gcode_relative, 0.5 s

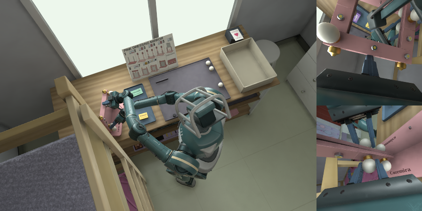R 633 116 125, 43 74 -51, 28 -65 -71, 34. L 701 29 286, 77 38 -51, -45 89 -2, 0. Base. Camera -21 467 1800, 22 -35 -91, -90 -43 -6

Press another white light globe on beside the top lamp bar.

T1 G91 G1 X-16.2 Y-4.8 Z-7.7 A0.0 B0.0 C0.0 S0.0
T2 G91 G1 X0.0 Y0.0 Z0.0 A0.0 B0.0 C0.0 S0.4
M100 (base) 0.9 0.4 0.1
